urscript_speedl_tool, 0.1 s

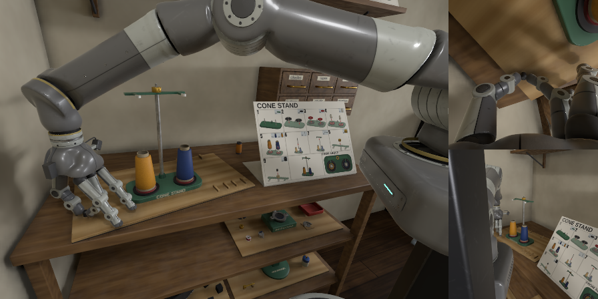R -334 357 440, 0 100 0, 99 0 -12, 9, tips 0 -17 176, 30 109 169, 0 16 178, -30 106 170. Base. Camera 1170, 2 38 93, 100 -5 0

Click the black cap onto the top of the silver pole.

speedl(in_tool([0.000, 0.000, -0.130, 0.00, 0.00, 0.00]), a=5)
rq_move(255)
set_thumb([0.000, 0.000, 0.000])
set_index([0.000, 0.000, 0.000])
set_middle([0.000, 0.000, 0.000])
set_ring([0.000, 0.000, 0.000])
set_base([0.000, 0.000, 0.00])
